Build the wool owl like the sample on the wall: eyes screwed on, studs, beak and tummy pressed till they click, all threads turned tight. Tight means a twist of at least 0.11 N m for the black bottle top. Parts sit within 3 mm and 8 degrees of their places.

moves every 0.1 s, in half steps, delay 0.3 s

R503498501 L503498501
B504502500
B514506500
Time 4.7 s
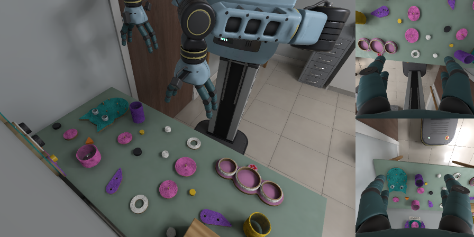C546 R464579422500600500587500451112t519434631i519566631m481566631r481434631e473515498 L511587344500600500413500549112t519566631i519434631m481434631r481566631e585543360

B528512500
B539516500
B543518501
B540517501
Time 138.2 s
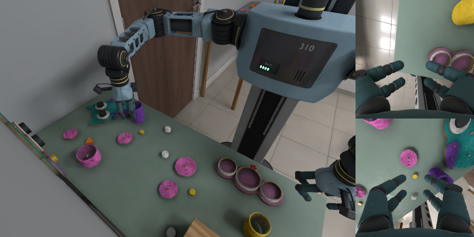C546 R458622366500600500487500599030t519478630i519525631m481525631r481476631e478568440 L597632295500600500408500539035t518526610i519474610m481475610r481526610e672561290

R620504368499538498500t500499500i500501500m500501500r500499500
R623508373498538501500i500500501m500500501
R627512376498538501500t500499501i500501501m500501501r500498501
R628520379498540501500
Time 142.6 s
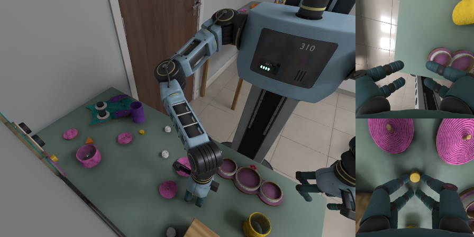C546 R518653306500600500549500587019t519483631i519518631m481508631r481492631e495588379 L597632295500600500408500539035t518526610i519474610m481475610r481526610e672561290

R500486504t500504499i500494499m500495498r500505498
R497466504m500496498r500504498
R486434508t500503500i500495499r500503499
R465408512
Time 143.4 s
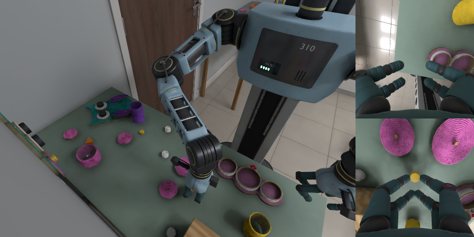C546 R515643307500600500549500587017t519484631i519517631m481506630r481493631e491583381 L597632295500600500408500539035t518526610i519474610m481475610r481526610e672561290

R352452575t500504498i500493498m500495498r500506498
R353466585t500505498i500492497m500494498r500506497
R357476594r500507497
R362484603
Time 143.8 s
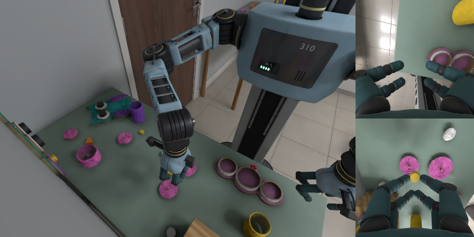C546 R494629315501600499549500587017t519484631i519517631m481506630r481493631e482577393 L597632295500600500408500539035t518526610i519474610m481475610r481526610e672561290

R370490613
R377494622t500504499i500493498m500495498r500505498
R388496630501502502500t500503499i500495498m500496498r500504498
R397498639
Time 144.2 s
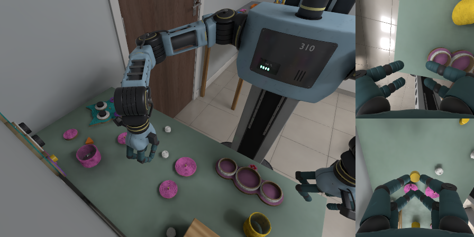C546 R470625330501600499549500587016t519485631i519517631m481506631r481494630e477574409 L597632295500600500408500539035t518526610i519474610m481475610r481526610e672561290

R408500646
R417500651
R429500656
R437504658
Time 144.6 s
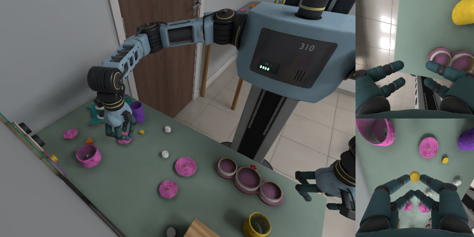C546 R451625352501600499550500587017t519484631i519517631m481506631r481494630e476571427 L597632295500600500408500539035t518526610i519474610m481475610r481526610e672561290

R448522657
R457544650
R471568620
R483580584
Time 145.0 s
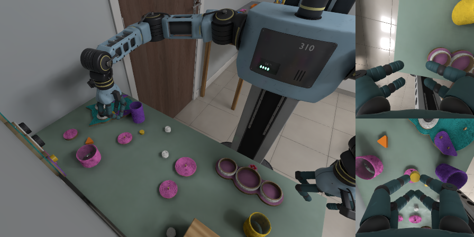C546 R439626378500600499550501587017t519484631i519517631m481506630r481494630e480567445 L597632295500600500408500539035t518526610i519474610m481475610r481526610e672561290

R493578547
R499568523
R500548509
R502532504t500504499i500493498m500495498r500505498
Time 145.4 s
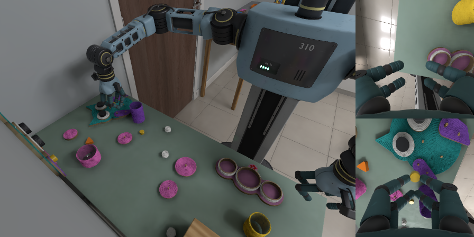C546 R434635396500600499550500587017t519484631i519517631m481506630r481494630e483566453 L597632295500600500408500539035t518526610i519474610m481475610r481526610e672561290

Rt500503499i500494499m500496499r500504499
R503506501
hold
Rm500496498r500504498
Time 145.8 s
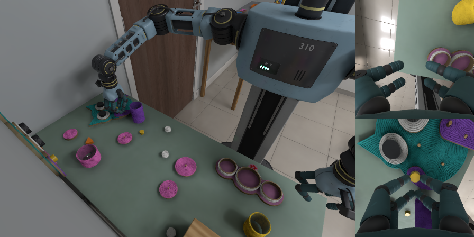C546 R433645399500600500550500587017t519484631i519517631m481506630r481494630e483567452 L597632295500600500408500539035t518526610i519474610m481475610r481526610e672561290

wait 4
R504498500
hold
hold
hold
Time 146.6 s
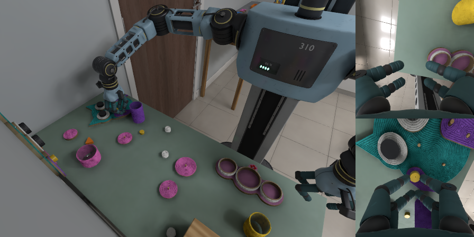C546 R433646399500600500550500587017t519484631i519517631m481506631r481493631e483567452 L597632295500600500408500539035t518526610i519474610m481475610r481526610e672561290

R503498496
R503500494
R503502494
R504504495
R504506498
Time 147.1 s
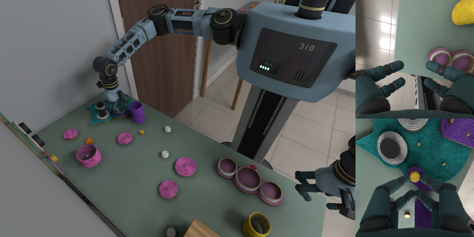C546 R433646398500600500550500587017t519484631i519517631m481506631r481493631e483567452 L597632295500600500408500539035t518526610i519474610m481475610r481526610e672561290

R502508499
R503508501
R503508501
R503508501
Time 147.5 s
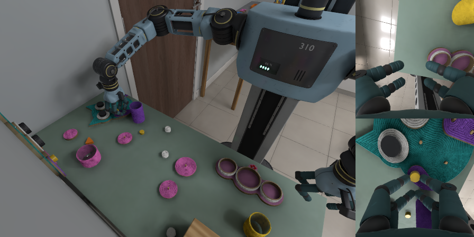C546 R434646398500600500550500587017t519484631i519517631m481506631r481493631e483567452 L597632295500600500408500539035t518526610i519474610m481475610r481526610e672561290

R501508502
hold
hold
hold
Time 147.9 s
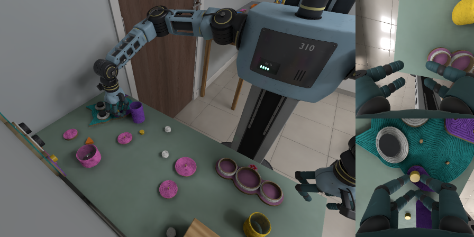C546 R434648397500600500550500587017t519484631i519517631m481506631r481493631e483568451 L597632295500600500408500539035t518526610i519474610m481475610r481526610e672561290

hold
hold
R500498500
R498500501
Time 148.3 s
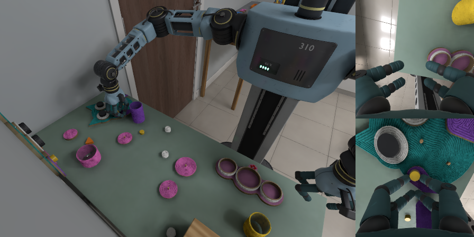C546 R434649398500600500550500587016t519485631i519516631m481506631r481493631e483568451 L597632295500600500408500539035t518526610i519474610m481475610r481526610e672561290

hold
hold
hold
R503496501i500497499m500497499r500503499
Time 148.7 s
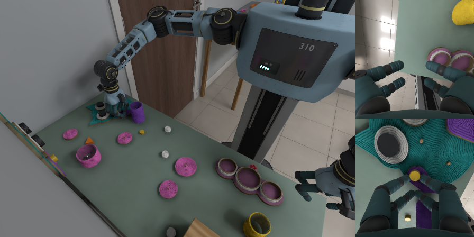C546 R433649398500600500550500587016t519485631i519516631m481506631r481493631e483568451 L597632295500600500408500539035t518526610i519474610m481475610r481526610e672561290

R503494501t500501500i500499500m500499500r500501500
R503486501t500499500i500501500m500501500r500499500
R503480501t500496500i500503500m500503500r500497500
R503476501t500495500i500505500m500505500r500495500
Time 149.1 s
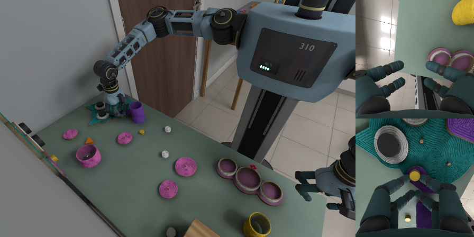C546 R433649398500600500550500587016t519485631i519516631m481506631r481493631e483568451 L597632295500600500408500539035t518526610i519474610m481475610r481526610e672561290

R503478501t500504500i500494499m500500501r500501500
R503482501t500504500i500494499m500496500r500505500
Ri500494500r500505500
R503494501t500505500i500495500m500495500r500504500
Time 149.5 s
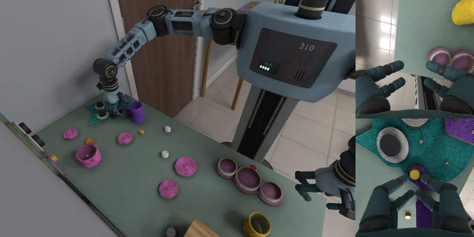C546 R433646398500600500550500587023t519481631i519520631m481510631r481490631e483567452 L597632295500600500408500539035t518526610i519474610m481475610r481526610e672561290

R503496501i500496500
Rt500504500i500495500
Rt500505500i500495500
Rt500505500i500495500
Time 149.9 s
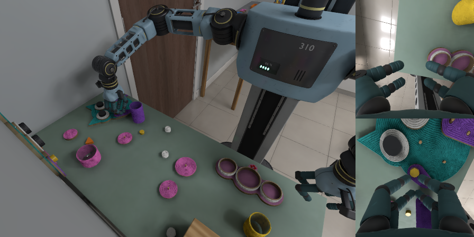C546 R433644398500600500550500587009t519487631i519513631m481507632r481493632e483567452 L597632295500600500408500539035t518526610i519474610m481475610r481526610e672561290

R501500502t500505500i500495500
R501502502t500501500i500499500m500496498r500504499
R503504501t500504498i500494497m500491496r500510496
R503504501t500503498i500494497m500492496r500508496
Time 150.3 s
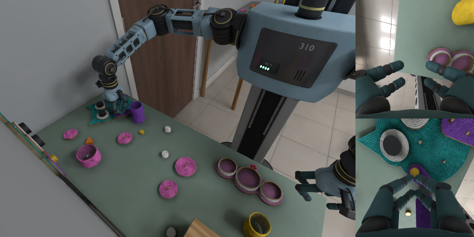C546 R434644398500600500550500587000t519493631i519507631m481506632r481493632e483567452 L597632295500600500408500539035t518526610i519474610m481475610r481526610e672561290

R503506501t500505498i500492497m500490496r500510496
R503508501t500503499i500495498m500493497r500507497
R503514501
R503516501t500502499i500496498m500494497
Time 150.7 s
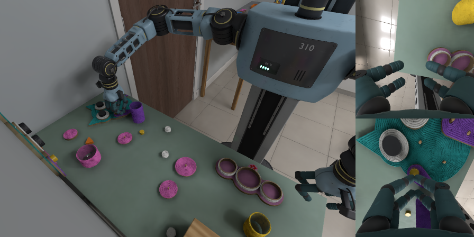C546 R434645398500600500550500587000t519494631i519506631m481506632r481494632e483567452 L597632295500600500408500539035t518526610i519474610m481475610r481526610e672561290

R501520502t500504498i500494497m500492496r500509496
R501524502i500493497m500490495
R501528502r500510496
R501528502
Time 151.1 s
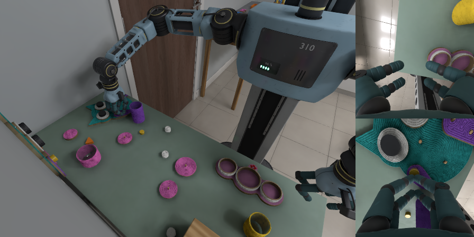C546 R434646398499600500550500587000t519494630i519506630m481506632r481494632e483568452 L597632295500600500408500539035t518526610i519474610m481475610r481526610e672561290

R501528502
hold
R501526502
R501516502
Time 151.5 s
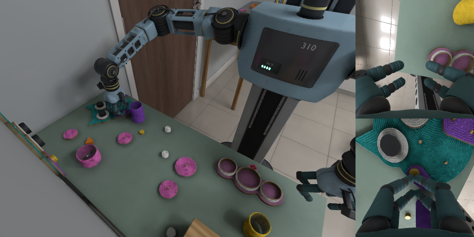C546 R434647398498600500550501587000t519494630i519506630m481506632r481494632e483568451 L598632295500600500408500539035t518526610i519474610m481475610r481526610e671561290

R501506502
R501496502
R501488502m500491496r500509496
R501484502t500499500i500499499m500497497r500503497
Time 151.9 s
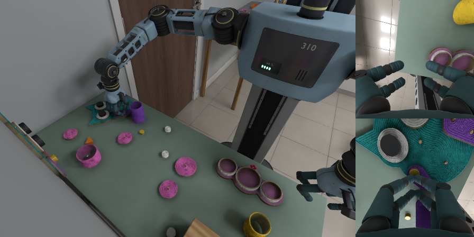C546 R434647398498600500550501587000t519494630i519506630m481506632r481494632e483568451 L598632295500600500408500539035t518526610i519474610m481475610r481526610e671561290

R501478502t500497500i500502500m500502498r500499498
R503472501t500485501i500516501m500516500r500484500
R503464496t500485501i500516501m500516500r500484500
R497452477500498500500
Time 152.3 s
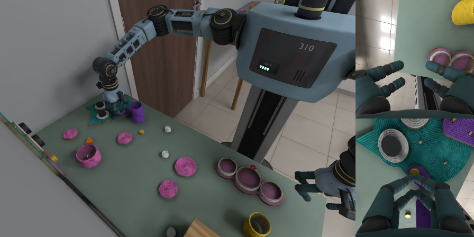C546 R433645398500600500550500587000t519493630i519506630m481506631r481494631e483567452 L597632295500600500408500539035t518526610i519474610m481475610r481526610e672561290

R492442452
R492444413500496500500e473516442
R498454381500494500500e466516414
R522470366500494500500e470520410
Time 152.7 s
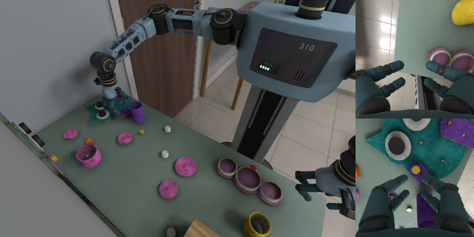C546 R433639396500600500549500587027t519478631i519521631m481521631r481479631e483566452 L597632295500600500408500539035t518526610i519474610m481475610r481526610e672561290

R549480372501494502500e477514424
R592492408500494500500
R623498450498492501500
R639514496
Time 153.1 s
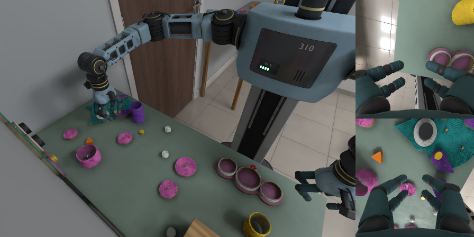C546 R433632377500600500547500588029t519477631i519523631m481523631r481478631e479569441 L597632295500600500408500539035t518526610i519474610m481475610r481526610e672561290

R635534523500494500500
R604556529
R570570524501496497500
R535566515
